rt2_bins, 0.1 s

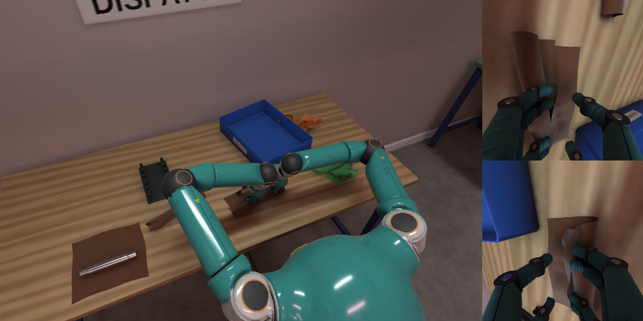R 516 -56 51, 43 7 -90, -89 -14 -43, 26, tips 0 -24 145, 12 21 146, -12 18 145. L 506 43 50, 42 8 -90, 89 15 43, 28, tips 0 24 146, 12 -22 147, -12 -21 146. Base. Camera -138 345 977, 64 -27 -72, -38 -93 1

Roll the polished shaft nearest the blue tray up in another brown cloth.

0 130 129 126 128 128 128 191 128 128 128 128 128 128 128 129 128 130 129 126 128 128 128 195 128 128 128 128 128 128 128 128 128 128 128 128
